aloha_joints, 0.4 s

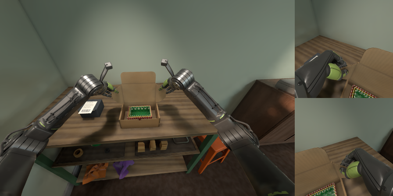R joints 64 23 -43 99 28 -89 95, 620 -84 197, 36 53 -77, 82 -58 -1, 0, tips 15 38 124, 20 51 124, 5 52 125, -13 53 122, -28 49 110. L joints 62 39 -44 109 31 -90 104, 599 188 190, 47 -45 -76, -69 -72 0, 0, tips 15 -38 124, 21 -51 124, 4 -52 126, -12 -53 122, -28 -49 109. Torso joints 349. Base. Head 0 37. Camera 110 1 512, 80 0 -61, 0 -100 0
[1.084, 0.688, -0.771, 1.902, 0.548, -1.567, 1.815, 0.00, 0.015, -0.038, 0.124, 0.021, -0.051, 0.124, 0.004, -0.052, 0.126, -0.012, -0.053, 0.122, -0.028, -0.049, 0.109, 1.119, 0.406, -0.755, 1.734, 0.497, -1.556, 1.652, 0.00, 0.015, 0.038, 0.124, 0.020, 0.051, 0.124, 0.005, 0.052, 0.125, -0.013, 0.053, 0.122, -0.028, 0.049, 0.110, 0.349, 0.000, 0.000, 0.000, -0.001, 0.650]

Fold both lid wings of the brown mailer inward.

[1.136, 0.554, -0.864, 1.893, 0.364, -1.848, 2.058, 0.00, 0.018, -0.060, 0.115, 0.020, -0.043, 0.120, 0.005, -0.043, 0.121, -0.012, -0.049, 0.120, -0.027, -0.049, 0.109, 1.147, 0.288, -0.834, 1.736, 0.278, -1.803, 1.908, 0.00, 0.018, 0.059, 0.115, 0.020, 0.043, 0.120, 0.005, 0.044, 0.121, -0.012, 0.047, 0.120, -0.028, 0.049, 0.109, 0.350, 0.000, 0.000, 0.000, -0.001, 0.650]
